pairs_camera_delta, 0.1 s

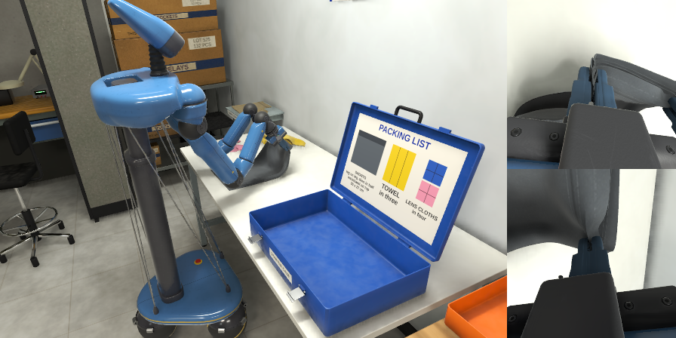R 169 -110 1812, 58 58 57, 68 -73 6, 3. L 124 -168 1923, 63 61 48, 44 23 -87, 8. Base. Camera 850, -7 -90 -43

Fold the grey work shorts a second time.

R: grip=+1 | L: position x=+0 y=+0 z=+0 rotation rx=+0.1 ry=-0.1 rz=+0.0 grip=-1 | base forward=-3 left=+0 turn_left=+0.0
